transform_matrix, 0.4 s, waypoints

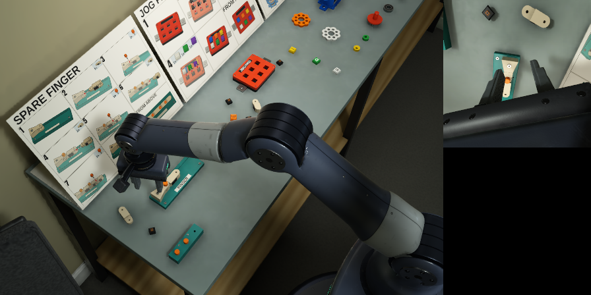R 663 86 74, 0 -1 -100, 93 37 0, 44. Base. Camera 195 517 1177, 28 -47 -84, -86 -52 0
matrix: -0.370 0.929 0.004 0.663 0.929 0.370 -0.010 0.086 -0.011 0.000 -1.000 0.074; gripper: 0.044
base: 0.000 0.000 0.000

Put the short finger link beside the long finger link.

matrix: -0.805 0.594 0.007 0.685 0.594 0.805 -0.009 0.141 -0.011 -0.003 -1.000 0.069
